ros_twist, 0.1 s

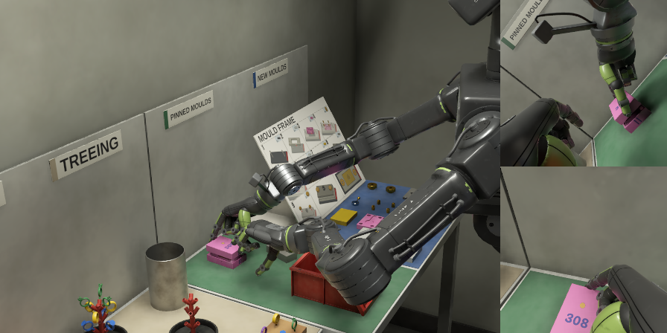R 630 -27 45, 19 50 -85, 93 -36 -1, 52, tips 14 3 125, 15 96 126, 7 45 62, -10 43 56, -22 42 51. L 545 78 81, 60 -4 -80, -72 40 -56, 52, tips 15 -1 124, 15 -92 125, 7 -43 74, -10 -40 66, -21 -39 60. Base. Camera 125 1388 847, 27 -89 -37, -96 -28 -4

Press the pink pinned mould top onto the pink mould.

right_twist: {linear: {x: 0.000, y: 0.000, z: 0.000}, angular: {x: 0.00, y: 0.00, z: 0.00}}
right_gripper: {position: 0.037}
right_thumb: {thumb_x: 0.013, thumb_y: 0.010, thumb_z: 0.000}
right_index: {index_x: 0.000, index_y: 0.000, index_z: 0.000}
right_middle: {middle_x: 0.000, middle_y: 0.000, middle_z: 0.000}
right_ring: {ring_x: 0.000, ring_y: 0.000, ring_z: 0.000}
right_little: {little_x: 0.000, little_y: 0.000, little_z: 0.000}
left_twist: {linear: {x: 0.000, y: 0.000, z: 0.000}, angular: {x: 0.00, y: 0.00, z: 0.00}}
left_gripper: {position: 0.052}
left_thumb: {thumb_x: 0.000, thumb_y: 0.000, thumb_z: 0.000}
left_index: {index_x: 0.000, index_y: 0.000, index_z: 0.000}
left_middle: {middle_x: 0.000, middle_y: 0.000, middle_z: 0.000}
left_ring: {ring_x: 0.000, ring_y: 0.000, ring_z: 0.000}
left_little: {little_x: 0.000, little_y: 0.000, little_z: 0.000}
cmd_vel: {linear: {x: 0.000, y: 0.000}, angular: {z: 0.00}}
